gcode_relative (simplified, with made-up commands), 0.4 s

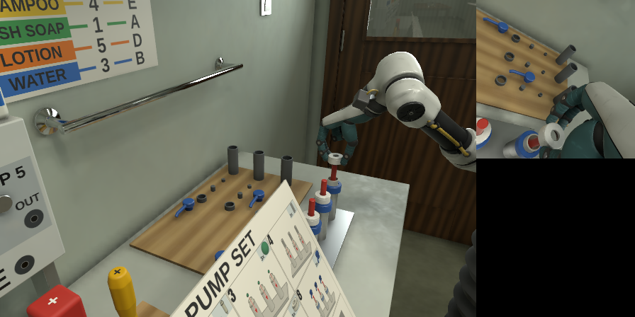R 337 -336 182, 0 0 -100, 61 -79 0, 25, tips 15 25 124, 23 65 125, 6 65 125, -10 43 56, -22 42 51. Base. Camera 626 331 515, -9 -90 -43, -99 11 -3

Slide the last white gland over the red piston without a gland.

G91 G1 X0.2 Y-0.1 Z-11.8 A0.0 B0.0 C0.0 S9.7
